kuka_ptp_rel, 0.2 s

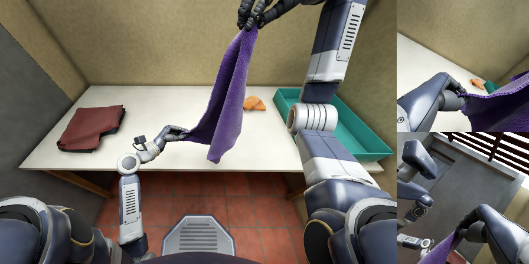R joints 18 87 -11 60 126 -108 -33, 421 -98 546, -28 68 -68, -25 63 74, 0, tips 14 43 125, 22 52 126, 5 51 126, -13 47 122, -28 49 109. L joints 48 -11 -39 119 57 -61 20, 440 43 181, 18 -95 -26, -98 -17 -3, 0, tips 16 -43 125, 22 -53 126, 2 -48 125, -13 -47 121, -27 -49 109. Torso joints 565. Base. Head 0 52. Camera 108 -1 619, 62 0 -79, 0 -100 0

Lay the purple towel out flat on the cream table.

R: PTP_REL {A1 2.33, A2 -0.72, A3 -0.16, A4 0.81, A5 0.89, A6 -0.87, A7 0.03}
L: PTP_REL {A1 0.62, A2 5.10, A3 1.02, A4 3.30, A5 -2.81, A6 -6.07, A7 4.81}
